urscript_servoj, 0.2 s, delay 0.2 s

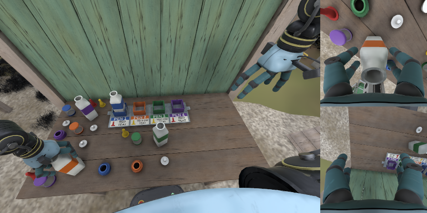R joints 24 123 -10 120 -56 89 109, 334 -391 340, 0 0 -100, 0 100 0, 112, tips 19 -66 131, 19 66 131, -19 66 131, -19 -66 131. L joints 87 89 -103 132 -101 78 -11, 335 325 113, 0 0 -100, 57 -82 0, 67, tips 19 42 131, 19 -42 131, -19 -41 131, -19 42 131. Torso joints 701. Base. Camera 125 -18 614, 60 -15 -79, -24 -97 0
servoj([0.4110, 2.1442, -0.1826, 2.0889, -0.9783, 1.5451, 1.9074]) # right
rq_move(0) # right
set_thumb([0.019, -0.066, 0.131]) # right
set_index([0.019, 0.066, 0.131]) # right
set_middle([-0.019, 0.066, 0.131]) # right
set_ring([-0.019, -0.066, 0.131]) # right
servoj([1.5155, 1.5577, -1.7938, 2.3037, -1.7588, 1.3688, -0.1992]) # left
rq_move(102) # left
set_thumb([0.019, 0.042, 0.131]) # left
set_index([0.019, -0.042, 0.131]) # left
set_middle([-0.019, -0.041, 0.131]) # left
set_ring([-0.019, 0.042, 0.131]) # left
set_torso([0.701])
set_base([0.000, 0.000, 0.0000])

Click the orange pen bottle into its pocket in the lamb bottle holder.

rq_move(169) # left
set_thumb([0.019, 0.027, 0.130]) # left
set_index([0.019, -0.022, 0.129]) # left
set_middle([-0.019, -0.022, 0.129]) # left
set_ring([-0.019, 0.023, 0.129]) # left
set_base([0.000, 0.000, -0.0001])
